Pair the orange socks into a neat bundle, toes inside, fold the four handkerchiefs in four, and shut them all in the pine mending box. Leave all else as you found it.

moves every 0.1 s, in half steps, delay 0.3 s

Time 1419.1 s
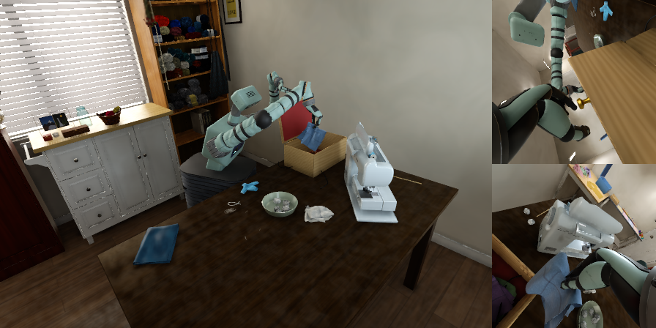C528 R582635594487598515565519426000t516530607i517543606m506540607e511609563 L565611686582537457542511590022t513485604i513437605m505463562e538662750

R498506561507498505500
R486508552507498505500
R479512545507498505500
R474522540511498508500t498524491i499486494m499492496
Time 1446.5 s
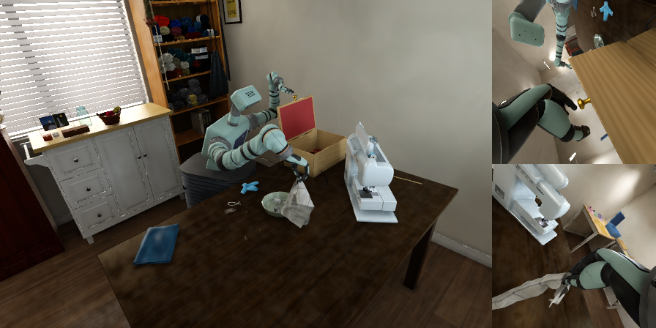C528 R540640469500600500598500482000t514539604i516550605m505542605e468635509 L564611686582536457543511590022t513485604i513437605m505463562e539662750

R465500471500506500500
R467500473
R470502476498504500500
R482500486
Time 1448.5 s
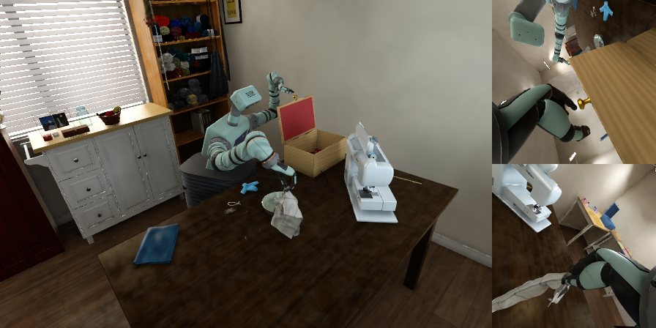C528 R527641457500600500597500475000t514539604i516550605m505542605e463634508 L564611686582536457542511590022t513485604i513437605m505463562e539662750

hold
hold
hold
hold
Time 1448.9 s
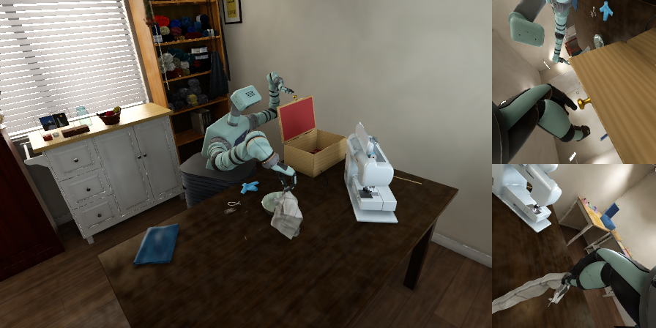C528 R527641457500600500597500475000t514539604i516550605m505542605e463634508 L564611686582536457542511590022t513485604i513437605m505463562e539662750

hold
hold
hold
hold
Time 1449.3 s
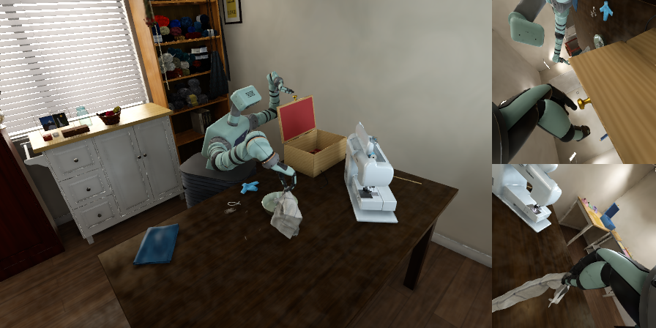C528 R527641457500600500597500475000t514539604i516550605m505542605e463634508 L564611686582536457542511590022t513485604i513437605m505463562e539662750

hold
hold
hold
hold
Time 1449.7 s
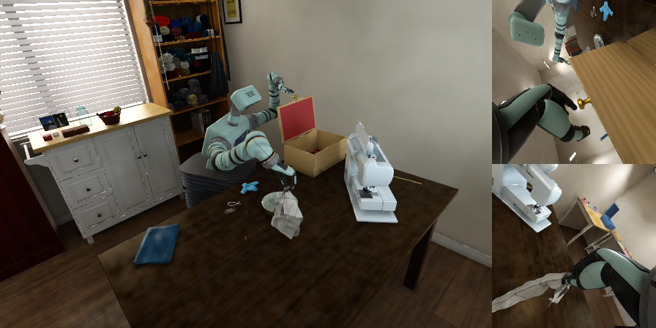C528 R527641457500600500597500475000t514539604i516550605m505542605e463634508 L564611686582536457542511590022t513485604i513437605m505463562e539662750

R490508510
R480518521500498500500
R473522523502496500500e444510493
R473524521502496500500
R474528519
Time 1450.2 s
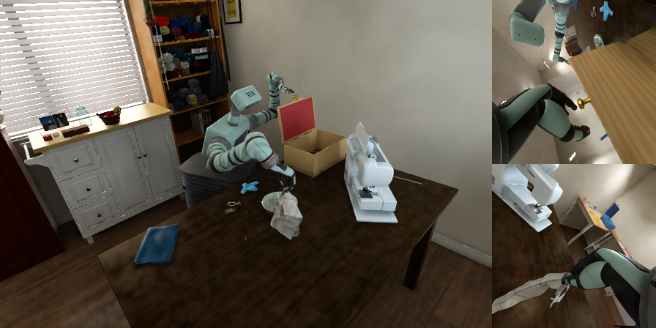C528 R526643459499600499597500475000t514539604i516550605m505542605e461635507 L565611686582537457543511590022t513485604i513437605m505463562e539662750

R473528515502496498500
R470528506
R465530501
R460530496
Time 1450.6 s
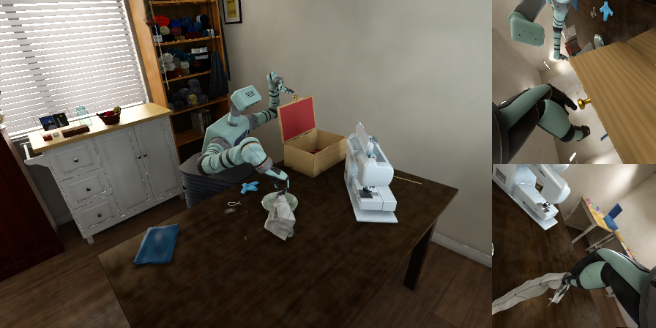C528 R521649463499600499597501478000t514539604i516550605m505542605e447637506 L564611686582536457543511590022t513485604i513437605m505463562e539662750

R457530492500500500500
R452530487
R448530484
R449530482
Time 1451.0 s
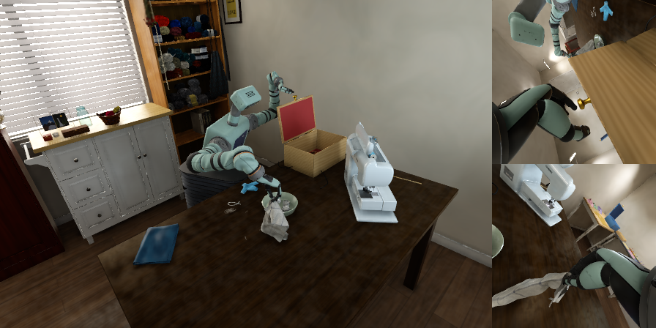C528 R513656463500600500598500479000t514539604i516550605m505542605e436634508 L564611685582536457543511590022t513485604i513437605m505463562e539662750

R449532482
R450532484500502500500
R452530487
R454528487500504500500
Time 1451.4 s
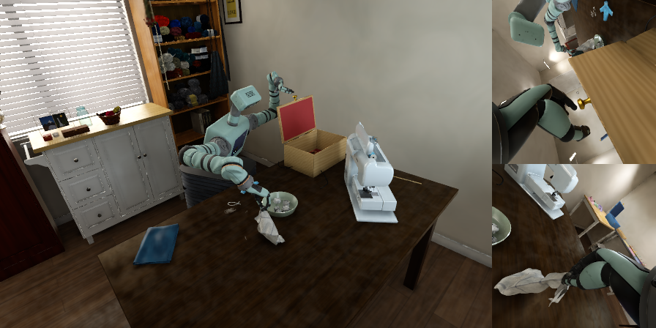C528 R502664459500600500598500479000t514539604i516550605m505542605e428627512 L564611686582536457543511590022t513485604i513437605m505463562e539662750

R454528487500506500500e487500504
R456528487e485508501
R460526488500504502500e490508500
R461524488e490508498
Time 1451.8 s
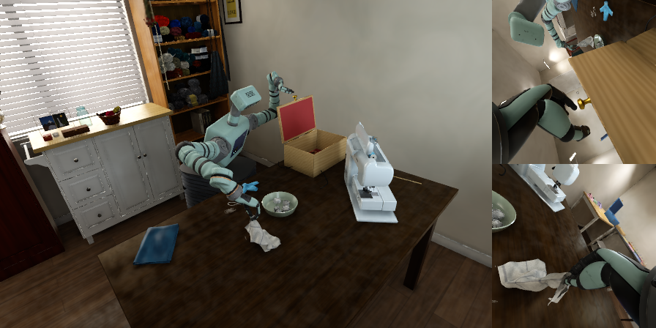C528 R492671455500600500597500476000t514539604i516550605m505542605e424623516 L564611686582536457543511590022t513485604i513437605m505463562e539662750

R461522488500504500500e488512498
R463520489500504500500e490514498
R465520489500504502500e493514497
R470516488500504502500e493514497
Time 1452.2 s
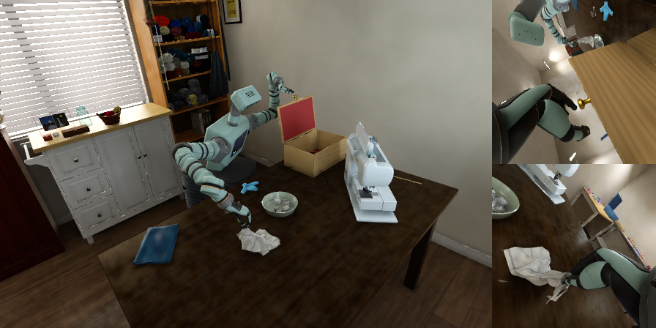C528 R483678452500600500596500474000t514539604i516550605m505542605e421624516 L564611685582536457543511590022t513485604i513437605m505463562e539662750

R473514491500504500500e494512497
R482508497
hold
hold
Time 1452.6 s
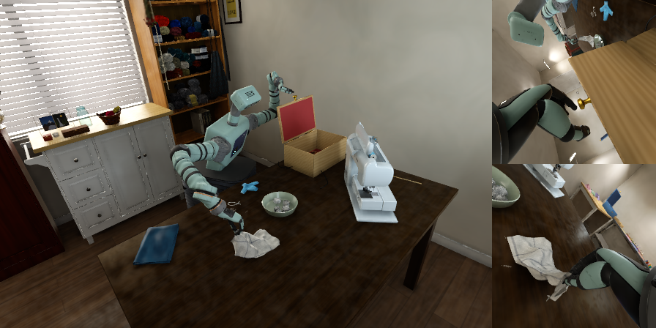C528 R476682449499600500596501471000t514539604i516550605m505542605e418627516 L564611685582536457543511590022t513485604i513437605m505463562e539662750

hold
hold
hold
hold
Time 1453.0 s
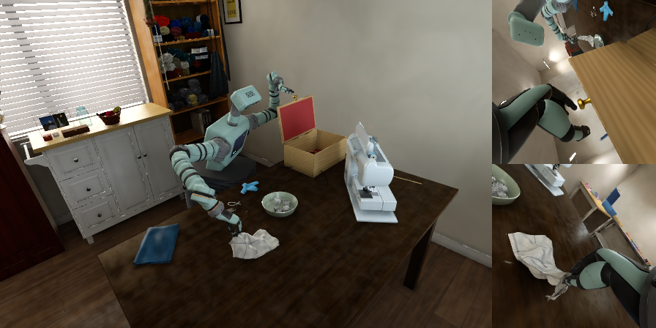C528 R475683449499600500595501470000t514539604i516550605m505542605e417627517 L564611685582536457542511590022t513485604i513437605m505463562e539662750

hold
hold
hold
hold
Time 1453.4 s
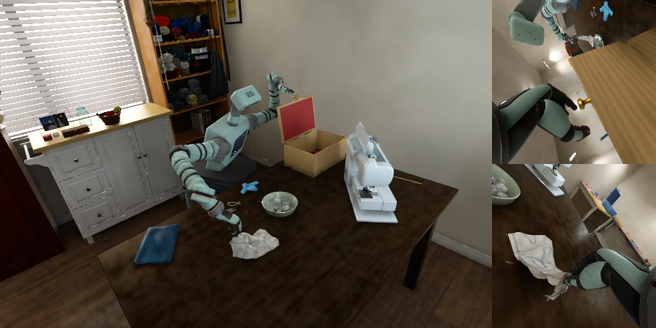C528 R475683449499600500595501470000t514539604i516550605m505542605e417627517 L564611685582536457543511590022t513485604i513437605m505463562e539662750

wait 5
R500496502
R502496502 B499499500
R503496505 B499497500
R505496507 B498497500
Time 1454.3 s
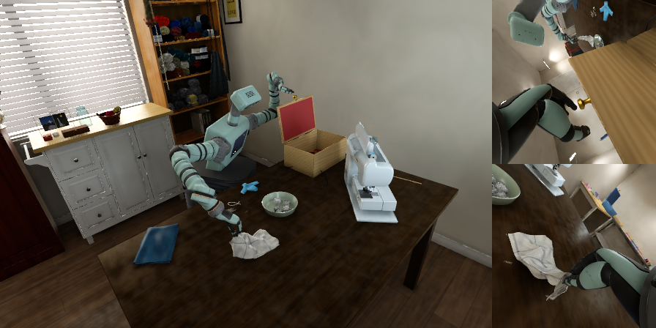C528 R475683449499600500595501470000t514539604i516550605m505542605e417627517 L564611685582536457542511590022t513485604i513437605m505463562e539662750

R507498505 B498496500
R509496508 B497495499
R510498510 B497494499
R510498510 B496494500
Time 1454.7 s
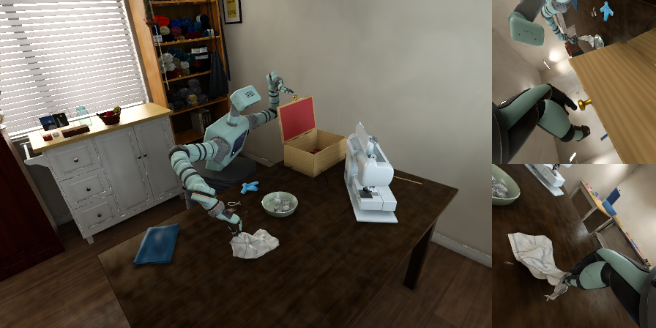C528 R475683449499600500595501470000t514539604i516550605m505542605e416627516 L564611685582537457543511590022t513485604i513437605m505463562e538662749

R512496511 B496493500
R513496515 B496492499
R516496513 B495491499
R518498514 B494491500
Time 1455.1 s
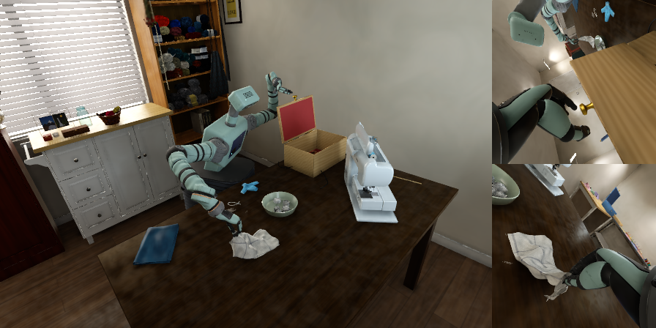C528 R475683449499600500595501470000t514539604i516550605m505542605e414627515 L561611683582537456543511590022t513485604i513437605m505463562e536662747

R517498516 B494490500
R519496518 B494490499
R521496518500498498500 B494489499
R523496519 B493488499
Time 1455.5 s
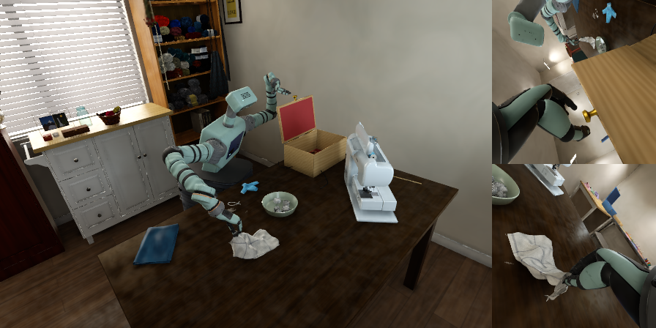C528 R475683449499600500595501470000t514539604i516550605m505542605e410626512 L558611680582537456543511590022t513485604i513437605m505463562e532662745

R523498519 B493488499
R522498521 B493488499
R526496521 B493487500
R526496521 B492486500
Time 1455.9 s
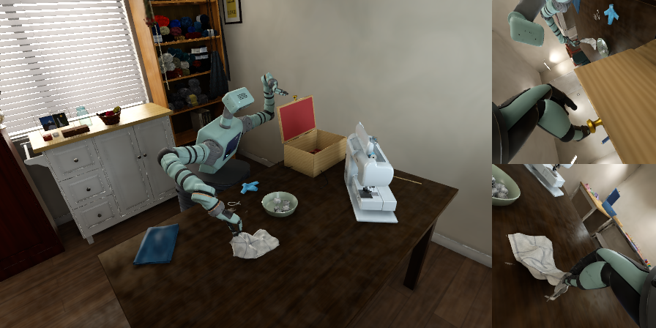C528 R475683449500600500595500470000t514539604i516550605m505542605e406626509 L554611676582537456543511590022t513485604i513437605m505463562e528662741

R526496521 B492486499
R524496521 B492486499
R526498521 B492486499
R526498523500498500500 B492486499
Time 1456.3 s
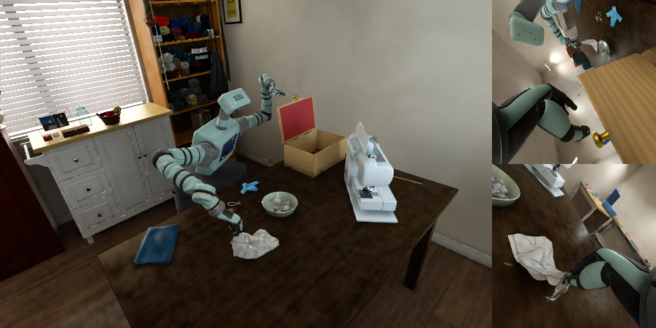C528 R476683450500600500595500470000t514539604i516550605m505542605e401626504 L548611672582537456543511590022t513485604i513437605m505463562e523662737

R528496524 B491485499
R528496522 B491485499
R526496521 B492486499
R528496524 B492486499
